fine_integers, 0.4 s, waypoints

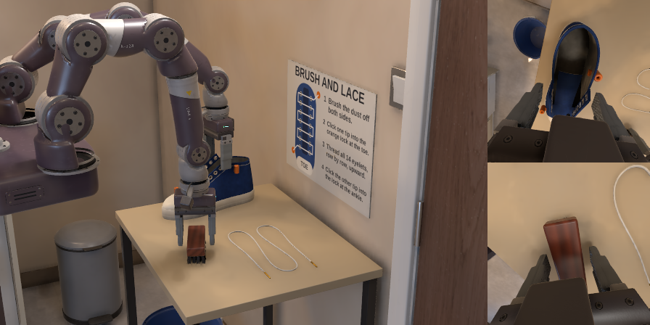R 338 -227 37, -1 0 -100, 87 -49 0, 64. L 528 -6 131, 0 -1 -100, -1 -100 1, 80. Base. Camera -353 -1557 782, 50 80 -35, 85 -53 -1
33848,-22707,3670,-27093,-15875,95,6403,52828,-599,13101,31339,-116,-4,7997,0,0,0

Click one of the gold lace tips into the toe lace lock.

33848,-22707,5670,-27138,-15750,97,6403,52828,-599,15101,31344,-252,-7,7997,50,60,3
